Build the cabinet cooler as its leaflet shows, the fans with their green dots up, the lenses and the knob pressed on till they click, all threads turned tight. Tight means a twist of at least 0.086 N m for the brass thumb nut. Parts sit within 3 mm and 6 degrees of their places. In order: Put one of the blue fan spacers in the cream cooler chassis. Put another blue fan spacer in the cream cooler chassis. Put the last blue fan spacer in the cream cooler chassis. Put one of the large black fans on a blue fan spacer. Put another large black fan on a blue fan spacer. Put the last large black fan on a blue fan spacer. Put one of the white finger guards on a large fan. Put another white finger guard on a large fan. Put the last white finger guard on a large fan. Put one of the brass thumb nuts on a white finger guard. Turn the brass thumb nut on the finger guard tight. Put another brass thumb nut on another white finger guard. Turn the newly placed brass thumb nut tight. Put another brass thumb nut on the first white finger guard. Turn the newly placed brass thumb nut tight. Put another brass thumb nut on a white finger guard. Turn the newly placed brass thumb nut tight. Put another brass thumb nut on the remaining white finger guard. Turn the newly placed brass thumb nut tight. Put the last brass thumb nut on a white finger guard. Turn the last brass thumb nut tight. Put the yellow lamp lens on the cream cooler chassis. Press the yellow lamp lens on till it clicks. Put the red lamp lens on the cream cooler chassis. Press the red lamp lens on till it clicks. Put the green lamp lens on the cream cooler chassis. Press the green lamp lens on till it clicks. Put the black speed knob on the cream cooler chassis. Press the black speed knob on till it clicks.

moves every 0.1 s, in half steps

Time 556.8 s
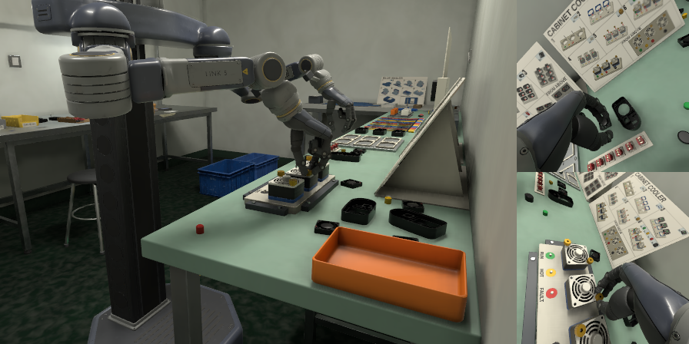C514 R528547445501600500594499535008t510534624i525557625m506559624r490541558l478541553e439501391 L568540554500600499411500546022t516472625i524435625m506435625r490460566l478460559e492512620

Rt501497500i500503500m500504500
Rm500503500
Ri500502500m500501500
Rm500499500
R497500501500494500500
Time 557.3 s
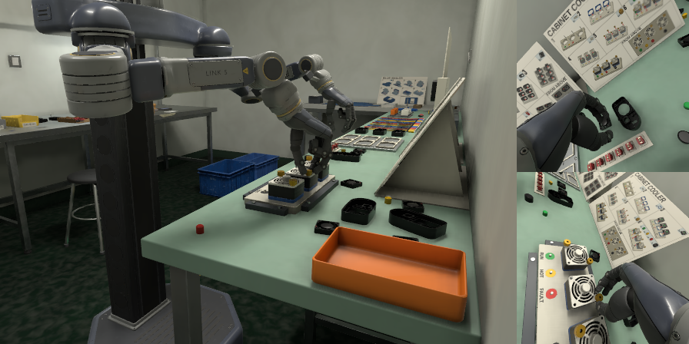C514 R528547445500600500594499535014t511532624i525560625m506562624r490541558l478540553e439501391 L568540554500600499411500546022t516472625i524435625m506435625r490460566l478460559e492512620

R498500499499466502500
R497500498499436502500
R498500499501434498500t501499500i500501500m500501500r500500502l500500502
R497500501503462499500t503499500r500499504l500500503
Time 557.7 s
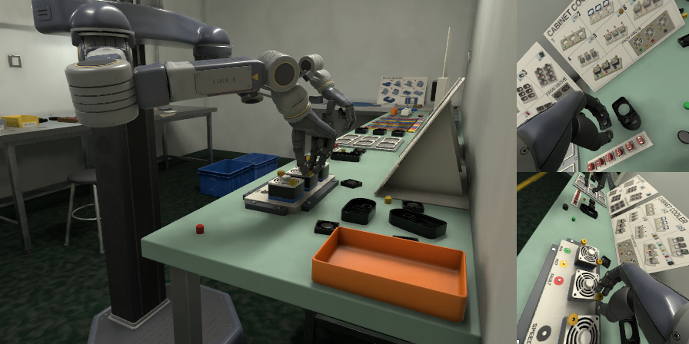C514 R528547445500600500574500567014t511532624i524561625m506561624r490541558l478540553e441505392 L568540554500600499411500546022t516472625i524435625m506435625r490460566l478460559e492512620

Ri499502501m500502501l500500503
Rt503499501m500501501r500498503l500500503
Rt502504501i499496501m500497501r500500505l501499504
Ri500494499m500495500
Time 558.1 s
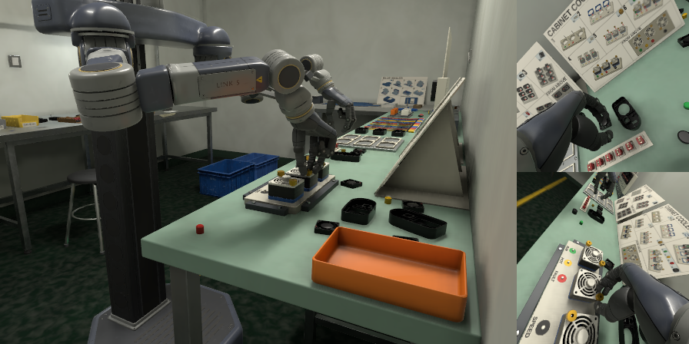C514 R528547445500600501571500570017t514531624i524563626m506563625r491539562l478540557e441506393 L568540554500600499411500546022t516472625i524435625m506435625r490460566l478460559e492512620

Rt501506500i500494499m500495500
Rt501505499m500498499
Rt501512496i499495499m500496498r499501498l500500498
Rt502517493i498492497m499493496r500500497
R500498500498514499500t501515494i498493497m499494497l501500497
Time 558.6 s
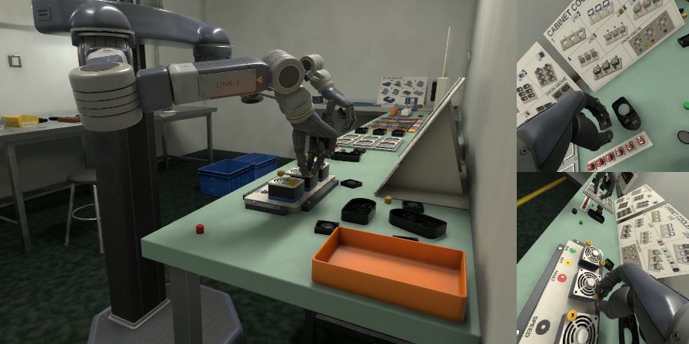C514 R528548445499600501571500570007t515536624i524557626m506558625r490540564l479540558e441506393 L568540554500600499411500547022t516472625i524435625m506435625r490460566l478460559e492512620

R499498502498544499500t501514495i499492497m500493497r500500497
R499498502500570500500t502517494i499492497r500500497l501500498e486490493
R497498501500582500500t504519493i498491497m500492497l500500498e499522504
R499498502500588500500m499491496r500500497l500500498e519562522
